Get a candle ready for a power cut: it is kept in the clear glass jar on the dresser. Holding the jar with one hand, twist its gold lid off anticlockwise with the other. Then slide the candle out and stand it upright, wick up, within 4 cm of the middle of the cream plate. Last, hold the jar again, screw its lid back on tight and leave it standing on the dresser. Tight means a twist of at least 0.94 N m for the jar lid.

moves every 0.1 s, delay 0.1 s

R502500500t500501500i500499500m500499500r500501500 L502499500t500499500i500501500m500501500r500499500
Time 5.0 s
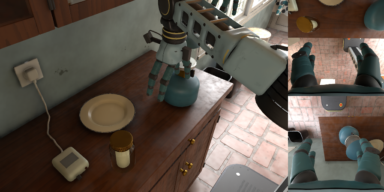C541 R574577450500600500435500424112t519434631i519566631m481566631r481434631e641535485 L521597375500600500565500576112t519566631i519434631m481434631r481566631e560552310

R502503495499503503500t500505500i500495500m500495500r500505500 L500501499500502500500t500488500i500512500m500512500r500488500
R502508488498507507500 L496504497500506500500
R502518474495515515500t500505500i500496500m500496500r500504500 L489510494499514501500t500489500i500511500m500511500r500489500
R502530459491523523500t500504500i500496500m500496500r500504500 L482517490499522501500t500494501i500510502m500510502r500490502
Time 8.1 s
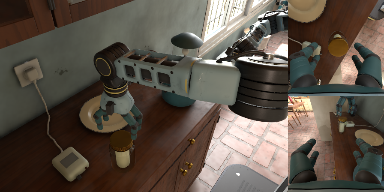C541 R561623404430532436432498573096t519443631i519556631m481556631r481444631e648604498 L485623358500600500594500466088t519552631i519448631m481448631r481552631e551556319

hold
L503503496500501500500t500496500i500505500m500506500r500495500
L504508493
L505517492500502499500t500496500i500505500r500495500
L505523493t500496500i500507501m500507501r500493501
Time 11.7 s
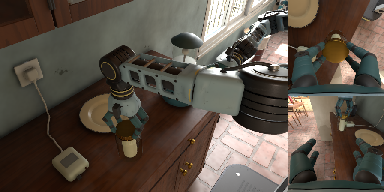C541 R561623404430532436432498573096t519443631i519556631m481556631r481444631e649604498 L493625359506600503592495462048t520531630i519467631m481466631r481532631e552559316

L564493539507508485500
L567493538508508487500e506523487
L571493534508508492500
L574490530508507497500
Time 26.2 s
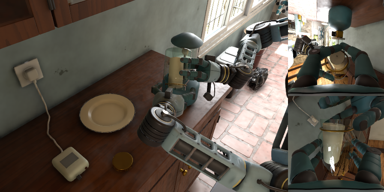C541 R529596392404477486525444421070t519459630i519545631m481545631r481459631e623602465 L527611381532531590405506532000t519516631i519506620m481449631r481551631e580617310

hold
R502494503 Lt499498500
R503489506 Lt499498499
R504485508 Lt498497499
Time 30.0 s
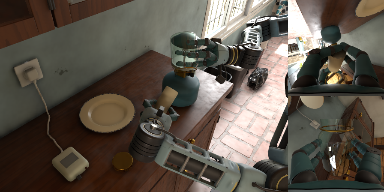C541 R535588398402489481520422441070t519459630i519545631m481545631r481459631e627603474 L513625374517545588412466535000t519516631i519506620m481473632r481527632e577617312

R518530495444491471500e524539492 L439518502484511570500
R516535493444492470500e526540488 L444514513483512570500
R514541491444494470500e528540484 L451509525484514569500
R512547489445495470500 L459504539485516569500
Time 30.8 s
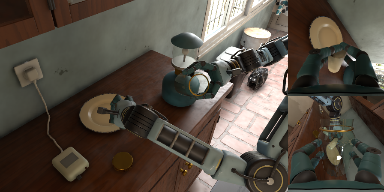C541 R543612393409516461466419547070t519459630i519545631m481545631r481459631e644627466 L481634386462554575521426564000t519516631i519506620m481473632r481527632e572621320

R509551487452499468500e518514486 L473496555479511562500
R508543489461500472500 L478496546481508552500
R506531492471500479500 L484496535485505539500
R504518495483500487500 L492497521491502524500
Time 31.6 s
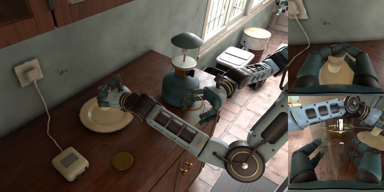C541 R546635386421524444442496581070t519459630i519545631m481545631r481459631e652634460 L467633410435528570573500568000t519516631i519506620m481473632r481527632e568625331

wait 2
L501502500
L502506500
L502512500
L502517500
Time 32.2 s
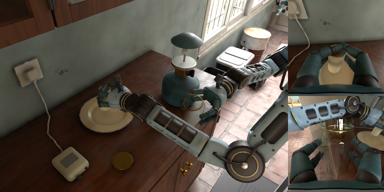C541 R546635386421524444442496581070t519459630i519545631m481545631r481459631e652634460 L467634410435527570573500568000t519516631i519506620m481473631r481527632e568625331

L502520500
L502521500
L502518500
L502514500
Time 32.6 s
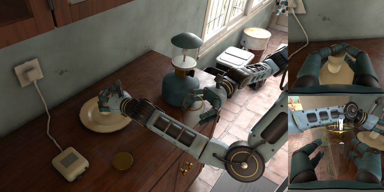C541 R546635386421524444442496581070t519459630i519545631m481545631r481459631e652634460 L467640410435527571573500568000t519516631i519506620m481473631r481527632e568626331

L502509500
hold
hold
hold
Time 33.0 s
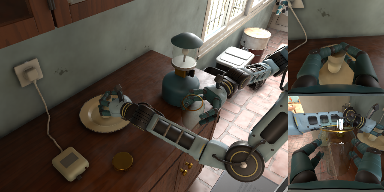C541 R546635386421524444442496581070t519459630i519545631m481545631r481459631e652634460 L467644410434527570573500568000t519516631i519506620m481473631r481527632e569626332

hold
L501499500t499499500m500483500r500516500
Lm500476499r500524499
Lm500474499r500526499
Lm500483498r500515498
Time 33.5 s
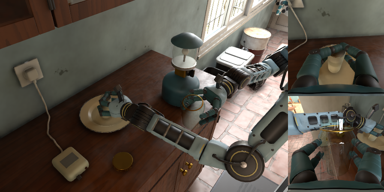C541 R546635386421524444442496581070t519459630i519545631m481545631r481459631e652634460 L467644410434527570573500568000t519516631i519506620m481464632r481536632e569626332

Lm500500499r500499499
Lm500507500r500493500
Lm500509501r500492500
hold
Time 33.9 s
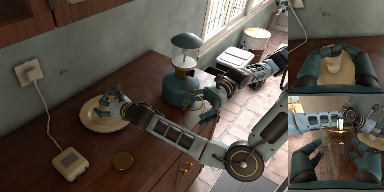C541 R546635386421524444442496581070t519459630i519545631m481545631r481459631e652634460 L467644410434527570573500568000t518516631i519506620m481453631r481546631e568626332

hold
hold
L504492498t500513500i500481509m500512500r500488501e502501500
L506485496t500526500i500452512m500500499r500500501e503501496
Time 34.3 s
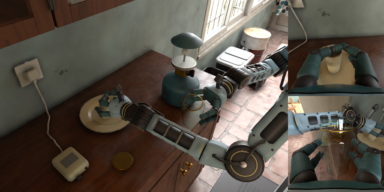C541 R546635386421524444442496581070t519459630i519545631m481545631r481459631e652634460 L467644410435527570573500568000t518516631i519506620m481458631r481542631e568626332

L510472491t500534500i500444510m500488500r500512500e506499489
L514462487500500499500e506496483
L516458479501500494500e506492478
L517461471503499486500
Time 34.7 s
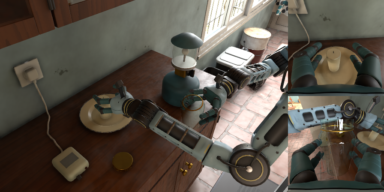C541 R546635386421524444442496581070t519459630i519545631m481545631r481459631e652634460 L469636407435528570573499568080t518550632i519454632m481451632r481549632e570626329

L516474457506497470500
L515488444508493454500i500498500
L515502436507487441500
L515510435504480435500
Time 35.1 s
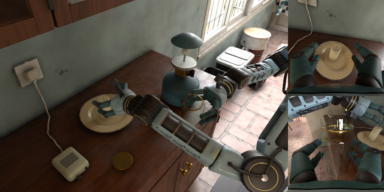C541 R546635386421524444441496581070t519459630i519545631m481545631r481459631e652634460 L474629393443544570565472570087t518552631i519448631m481448632r481552631e572621320

L516517440497471436500
L517521447490463439500e476462488
L517525452482456445500e474461493
L517526455477452450500e471462500
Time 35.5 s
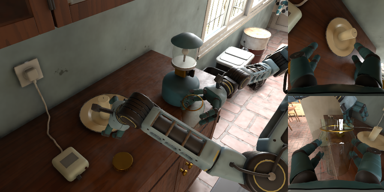C541 R546635386421524444442496581070t519459630i519545631m481545631r481459631e652634460 L478635377463573558520445581088t518552631i519448631m481448632r481552631e567611314

L516527455472449457500e471467507
L516526457471449463500e472477515
L514521463473456472500
L511515473478466481500
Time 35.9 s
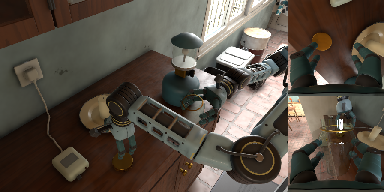C541 R546635386421524444442496581070t519459630i519545631m481545631r481459631e652634460 L484645361489598518446479582088t518552631i519448631m481448632r481552631e558601315

L508508483485480489500
L505503492492490495500
hold
hold
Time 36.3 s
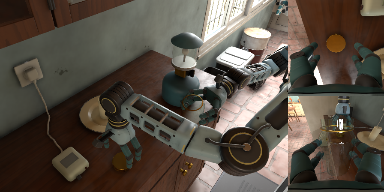C541 R546635386421524444442496581070t519459630i519545631m481545631r481459631e652634460 L486648355500600501427499568088t518552631i519448631m481448632r481552631e554600319

hold
L502506499500501500500t500496500i500505500m500504500r500495500
L501513499500503500500
L501523498500504500500t500496500r500495500
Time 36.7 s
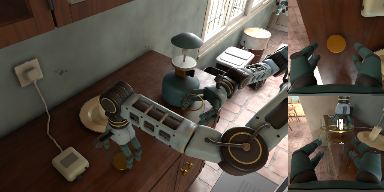C541 R546635386421524444442496581070t519459630i519545631m481545631r481459631e652634460 L486649355500600500427500568084t518550631i519450631m481450632r481550631e554600319

L501529498500506500500t500496500i500505500m500504500r500495500
L501529498500506500500t500496500i500505500r500496500
L501524498500505501500t500496500m500504500
L502515499t500499500i500501500m500501500
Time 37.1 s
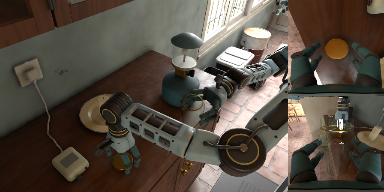C541 R546635386421524444442496581070t519459630i519545631m481545631r481459631e652634460 L486657354500600500431500572075t518546631i519454631m481453632r481545631e555602320

L502507499t500493500i500512500m500512500r500487500
Lt500499500i500501500m500502500r500499500
Lt500493500i500511500m500510500r500490500
Lt500503500i500495500m500497500r500505500
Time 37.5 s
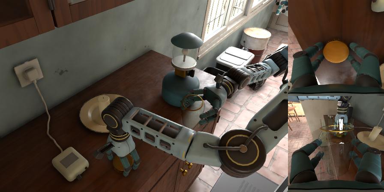C541 R546635386421524444442496581070t519459630i519545631m481545631r481459631e652634460 L486661354500600500433500574064t518541631i519461631m481460632r481539631e555603320

hold
hold
Lt500496500i500504500m500504500r500496500
Lt500496500i500504500m500504500r500496500
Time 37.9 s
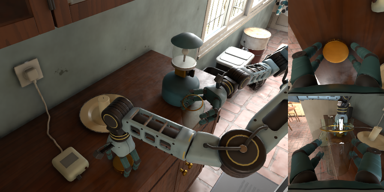C541 R546635386421524444442496581070t519459630i519545631m481545631r481459631e652634460 L486661354500600500433500574070t518543631i519457631m481458632r481542631e555603320

Lt500496500r500496500
Lt500496500i500504500m500504500r500495500
Lt500496500i500505500m500504500
Lt500495500m500504500r500495500
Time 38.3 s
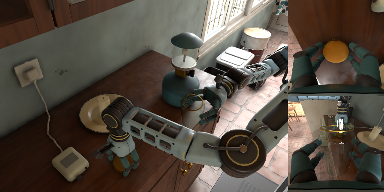C541 R546635386421524444442496581070t519459630i519545631m481545631r481459631e652634460 L486661354500600500433500574059t518538631i519462632m481462632r481537631e555603320

Ri500434465m500434465 Lt500495500i500505500m500500499r500500499
Lt500495499i500500499
Lt500490498i500516497m500516497r500484497
Lt500473491i500542484m500543484r500458485
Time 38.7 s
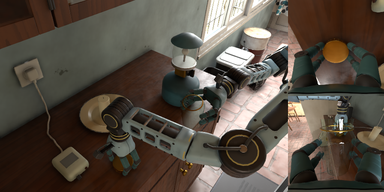C541 R546635386421524444442496581070t519459630i519545631m481545631r481459631e652634460 L486661354500600500433500574053t518534631i519464631m481462631r481536631e555603320

Lt500460481i500559463m500560464r500442466
Lt500458479i500560458m500561459r500441460
L502498500
L502492500
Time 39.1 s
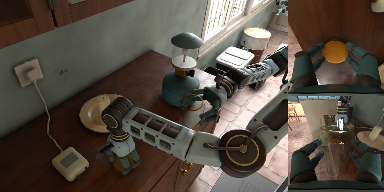C541 R546635386421524444442496581070t519459630i519545631m481545631r481459631e652634460 L486661354500600500433500574047t520530630i519467631m481466631r481532631e555603320

L503483501501499500500i500560457
L506470502503496500500
L513460505507490499500e506491486
L527456511516478497500e517496477
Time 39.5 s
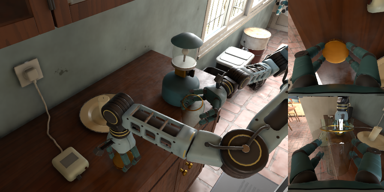C541 R546635386421524444442496581070t519459630i519545631m481545631r481459631e652634460 L486656354499600502431498572047t520530630i519467631m481466631r481532631e555601319

L541455517525466494500e531512474
L553456521532456489500e543531479
L559457522535451484500e551543486
L562459521533449478500e551540491
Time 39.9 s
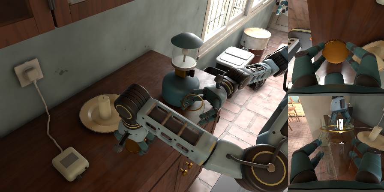C541 R546635386421524444441496581070t519459630i519545631m481545631r481459631e652634460 L498642361500596528410488542047t520530630i519467631m481466631r481532631e563603311

L561459522528449473500e545530492
L559458524514449469500e528507488
L556456526500450465500t498460481i500559458e506482482
L553454528485449463500e481458482
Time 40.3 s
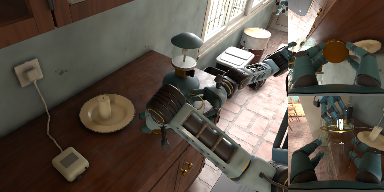C541 R546635386421524444441496581070t519459630i519545631m481545631r481459631e652634460 L517629368500585553401509486047t520530630i519467631m481466631r481532631e578614308

L551455529476449463500e463443487
L549457529470449467500
L546463527470452472500
L538476522474461480500
